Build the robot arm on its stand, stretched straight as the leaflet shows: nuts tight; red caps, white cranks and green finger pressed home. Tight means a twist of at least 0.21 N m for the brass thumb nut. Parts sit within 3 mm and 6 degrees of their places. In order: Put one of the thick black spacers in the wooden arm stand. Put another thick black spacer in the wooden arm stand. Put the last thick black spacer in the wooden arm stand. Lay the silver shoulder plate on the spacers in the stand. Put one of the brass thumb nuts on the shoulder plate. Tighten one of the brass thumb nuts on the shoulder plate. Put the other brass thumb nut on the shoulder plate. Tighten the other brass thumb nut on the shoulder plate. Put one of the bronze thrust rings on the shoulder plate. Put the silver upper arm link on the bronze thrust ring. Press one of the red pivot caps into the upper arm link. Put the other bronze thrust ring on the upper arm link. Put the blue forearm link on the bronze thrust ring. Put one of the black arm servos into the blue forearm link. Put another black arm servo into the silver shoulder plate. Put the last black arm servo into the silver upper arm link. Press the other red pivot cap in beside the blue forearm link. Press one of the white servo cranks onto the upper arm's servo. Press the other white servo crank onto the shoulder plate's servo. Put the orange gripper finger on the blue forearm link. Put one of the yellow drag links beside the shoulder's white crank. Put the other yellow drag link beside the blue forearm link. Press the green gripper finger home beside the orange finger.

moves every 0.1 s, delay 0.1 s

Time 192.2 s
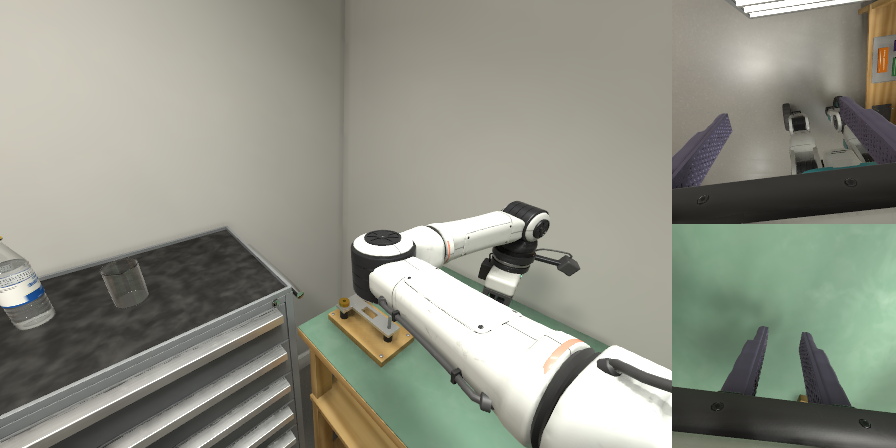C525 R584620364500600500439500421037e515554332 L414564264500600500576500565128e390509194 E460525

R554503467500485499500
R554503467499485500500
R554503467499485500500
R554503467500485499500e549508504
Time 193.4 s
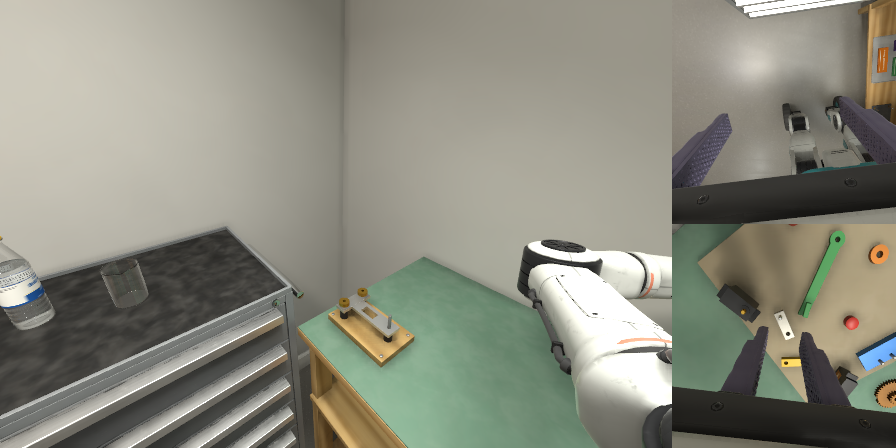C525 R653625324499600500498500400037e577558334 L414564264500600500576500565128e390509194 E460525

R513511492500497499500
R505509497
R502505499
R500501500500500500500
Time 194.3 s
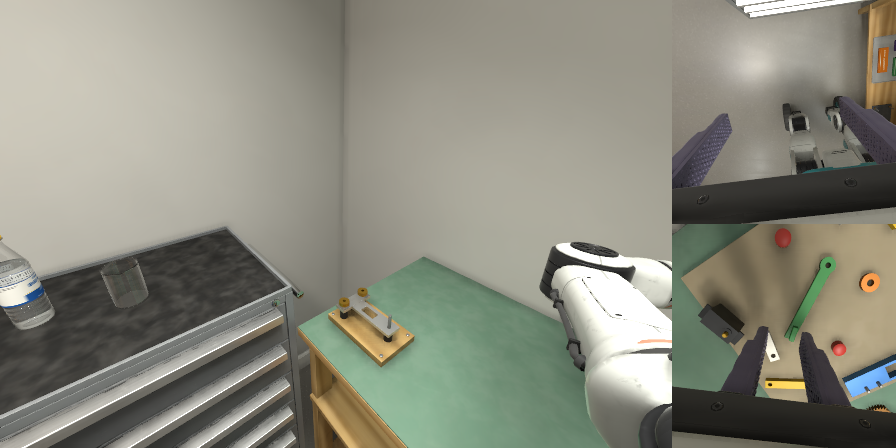C525 R658630321500600500503500400037e584558331 L414564264500600500576500565128e390509194 E460525

B461500500
B452500499
B450500499
B455500500
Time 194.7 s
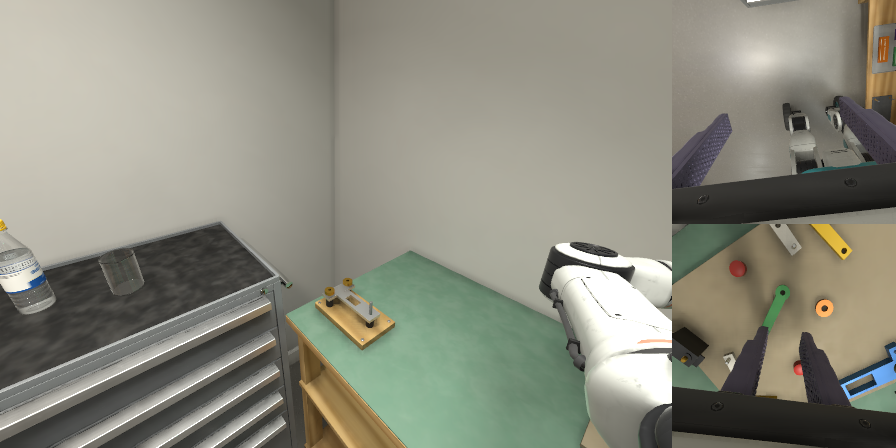C525 R658630321500600500502500400037e581558333 L414564265500600500576500565128e388509197 E460525

B466500500
B482500500
hold
hold
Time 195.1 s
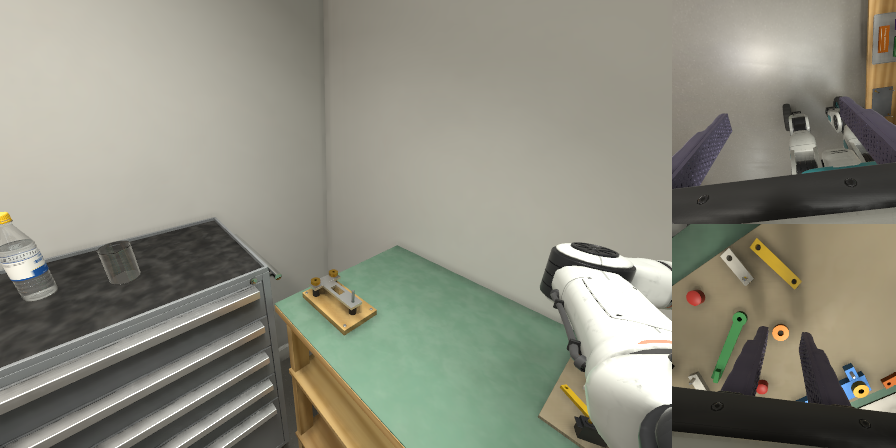C525 R658630321499600500502500400037e583558332 L414563265500600500576500565128e389509195 E460525

hold
hold
hold
hold
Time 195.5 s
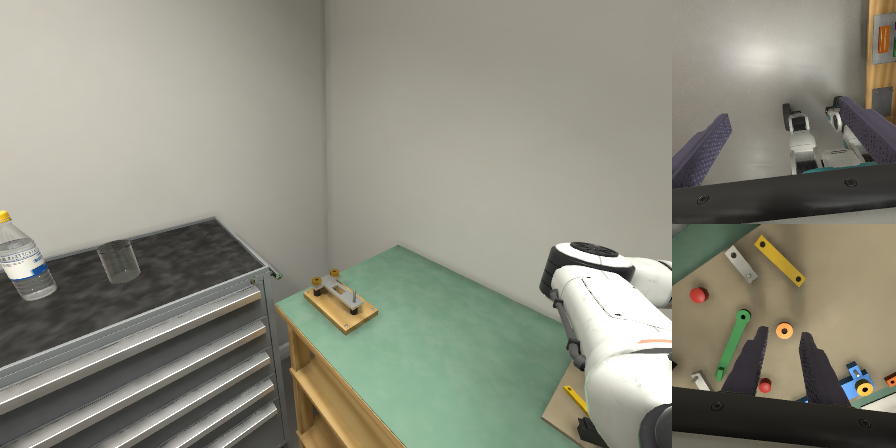C525 R658630321500600500503500400037e583558331 L414564265500600500576500565128e389509195 E460525

R500501500
R500505500
R500510500
R500514500
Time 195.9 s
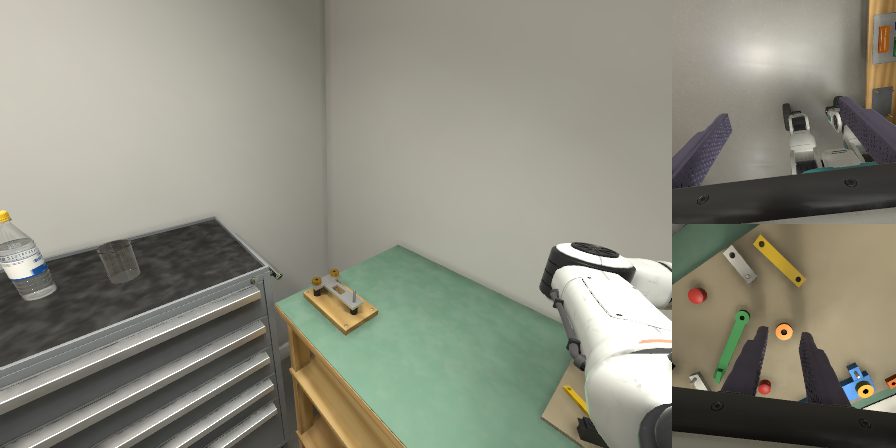C525 R658631321500600500503500400037e584558331 L414564265500600500576500565128e390509195 E460525

R499516500
R500513500
R500508500
R500504500
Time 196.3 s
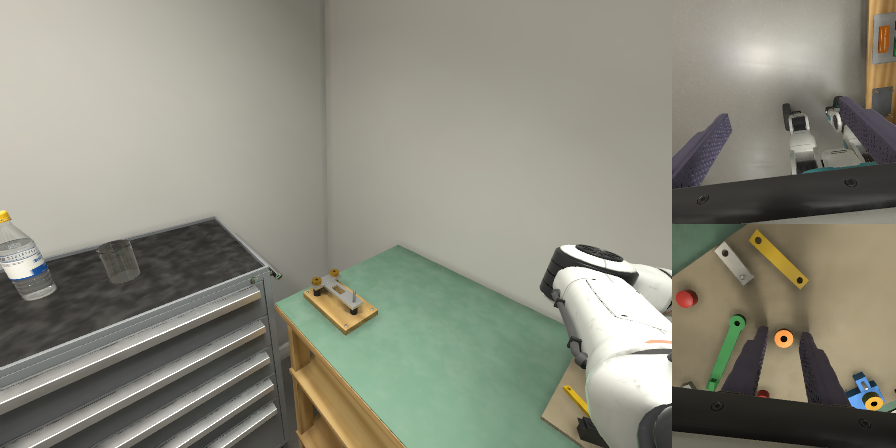C525 R658637321500600500502500400037e584559330 L414564264500600500576500565128e390509194 E460525

hold
hold
R500500500500500500463
hold
hold
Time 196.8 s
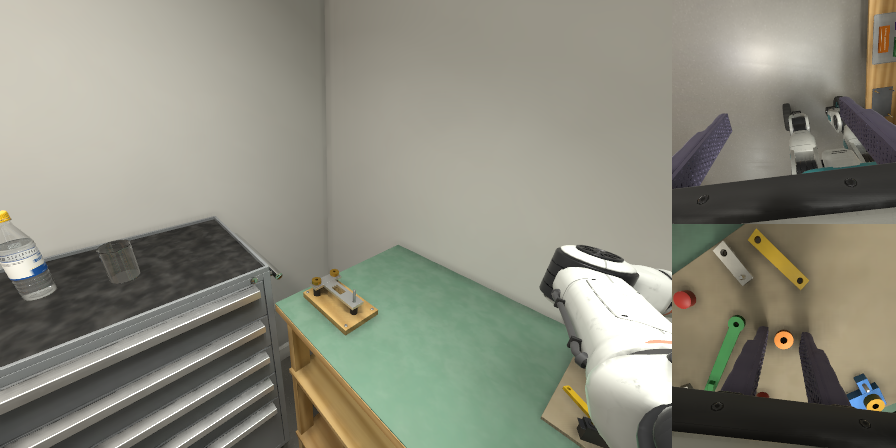C525 R658638321500600500503500400037e584559330 L414564264500600500576500565128e390509194 E460525

hold
hold
hold
R500498500
R500492500
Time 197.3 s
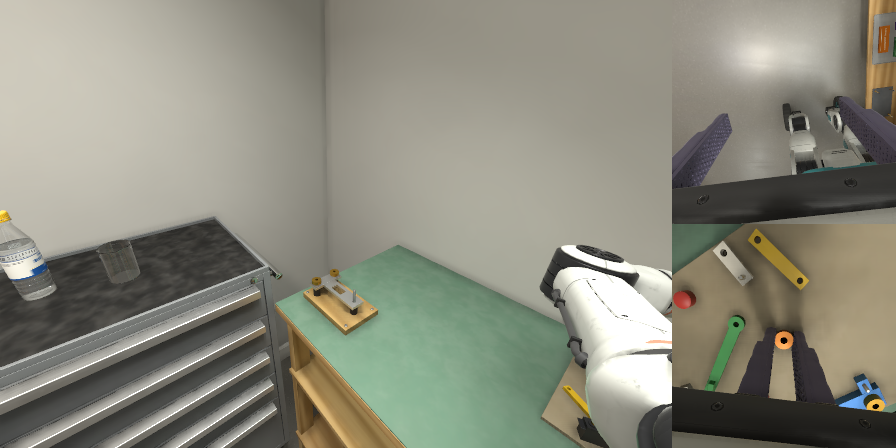C525 R658638321500600500503500400020e584559330 L414564264500600500576500565128e390509194 E460525

R500486500
R500483500
R500484500
R500491500
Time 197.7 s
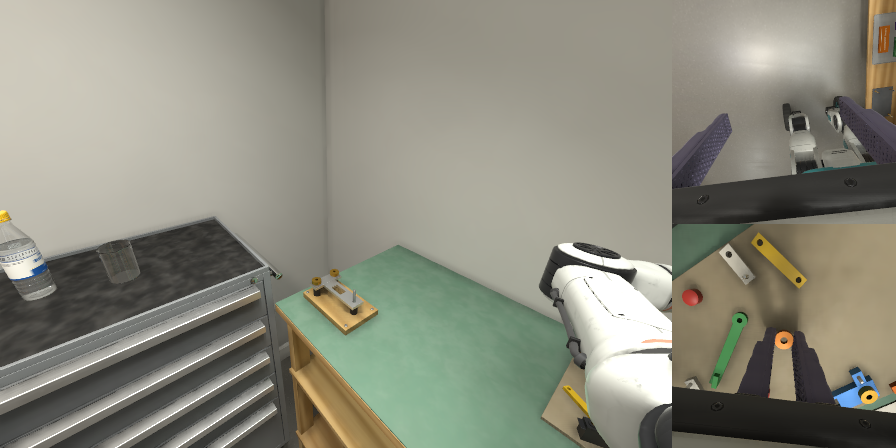C525 R658632321500600500503500400020e584558331 L414564264500600500576500565128e390509194 E460525

hold
R500500500
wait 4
R500499501
hold
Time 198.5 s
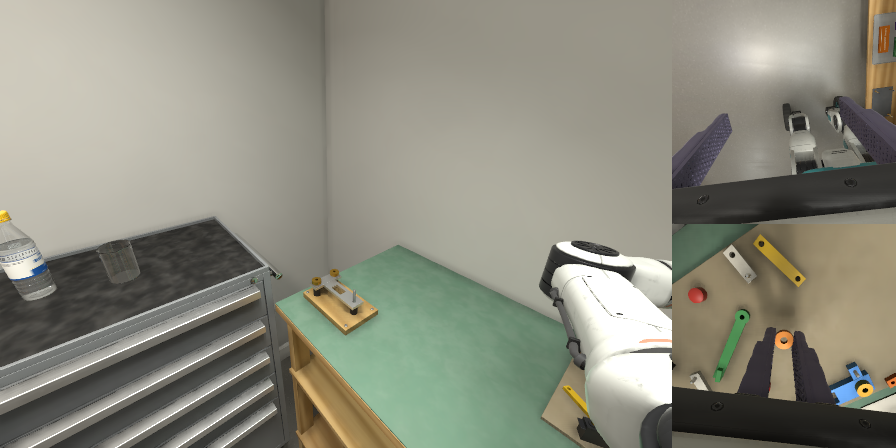C525 R658630321500600500503500400020e583557331 L414564264500600500576500565128e390509194 E460525

hold
hold
R498493500
R494486503500499500500
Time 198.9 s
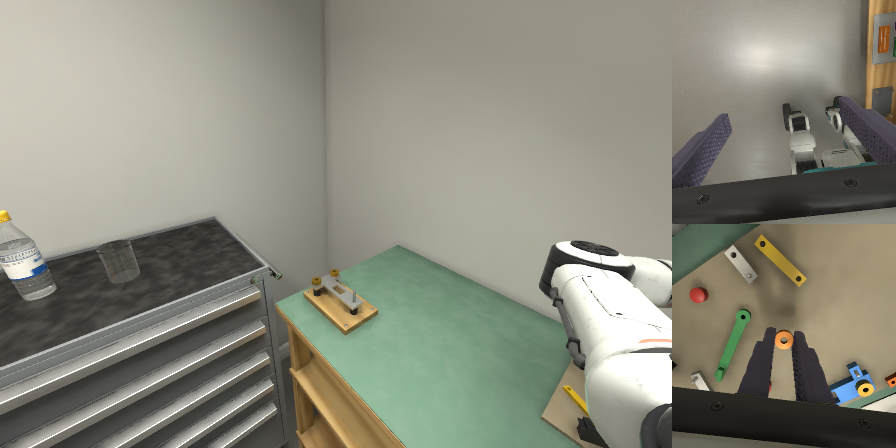C525 R657630321500600500503500400020e583557331 L414564264500600500576500565128e390509194 E460525

R480484511500497500500
R464485519500495500500e464506514
R452488525500494500500e452508515
R446491529499493501500e447506513
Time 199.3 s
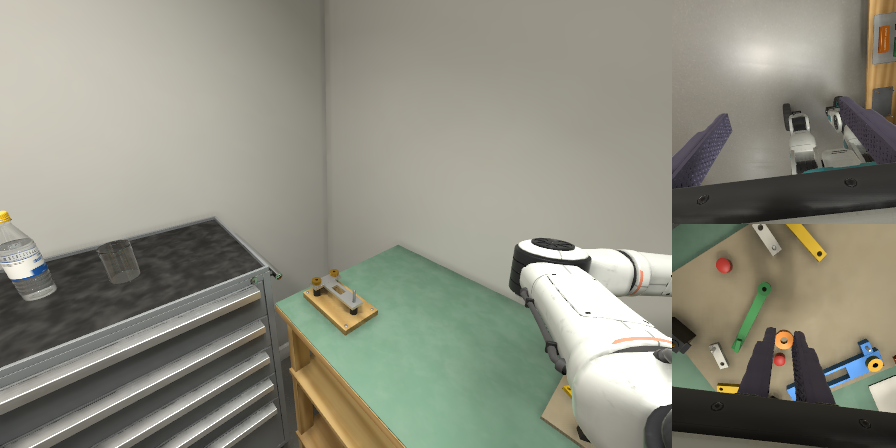C525 R649623326501600500507500400020e574558335 L414564265500600500576500565128e390509195 E460525

R444493530499493501500e446503509
R443494530500493501500e445501505
R443495530500493501500e446499501
R444495530500493501500e448498497
